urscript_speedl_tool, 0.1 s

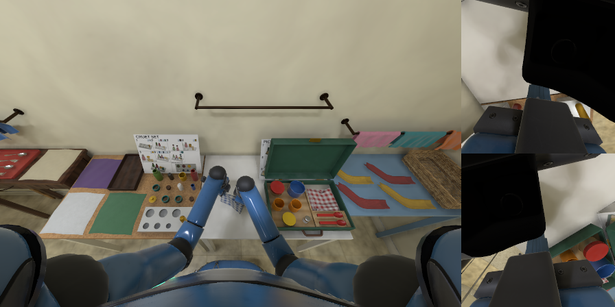R 61 807 319, -1 100 10, 41 -9 91, 3. L -42 809 365, 7 100 7, -41 9 -91, 3. Base. Head 0 50. Camera 982, 0 78 62, 100 0 0

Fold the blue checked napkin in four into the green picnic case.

speedl(in_tool([0.001, 0.082, -0.092, -0.18, 0.07, -0.57]), a=5) # right
rq_move(254) # right
speedl(in_tool([0.009, -0.037, -0.095, 0.28, -0.07, -0.51]), a=5) # left
rq_move(243) # left
set_base([0.000, 0.000, 0.00])
set_head([0.00, 0.00])
